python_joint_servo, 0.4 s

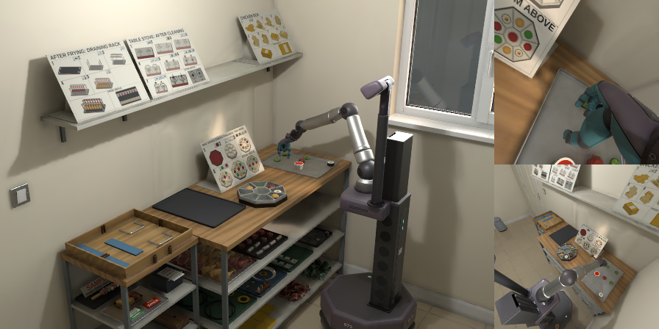R joints 33 40 25 80 -18 27 0, 678 -144 79, -1 0 -100, 100 -9 -1, 30, tips 15 15 124, 15 78 125, 7 43 74, -10 40 65, -21 38 59. Torso joints 608. Base. Camera -1119 2803 1406, 53 -76 -37, -82 -57 0
arm.servo_j([0.568, 0.698, 0.434, 1.395, -0.307, 0.474, 0.006])
arm.gripper.move(0.030)
arm.move_thumb(0.015, 0.015, 0.124)
arm.move_index(0.015, 0.078, 0.125)
arm.move_middle(0.007, 0.043, 0.074)
arm.move_ring(-0.010, 0.040, 0.065)
arm.move_little(-0.021, 0.038, 0.059)
torso.move(0.608)
base.move(0.000, 0.000, 0.000)

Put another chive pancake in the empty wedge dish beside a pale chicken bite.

arm.servo_j([0.487, 0.951, 0.364, 0.949, -0.321, 0.642, 0.014])
